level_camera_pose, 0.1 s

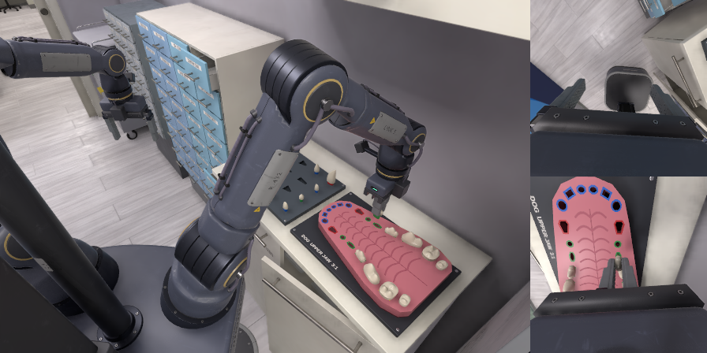R 262 583 521, 0 100 0, 75 0 66, 10. L -406 499 761, 0 100 0, 99 0 -11, 110. Base. Camera 1454, -3 66 75, 100 4 0
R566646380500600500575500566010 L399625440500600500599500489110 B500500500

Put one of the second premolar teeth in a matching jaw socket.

R567649378500600500574500567000
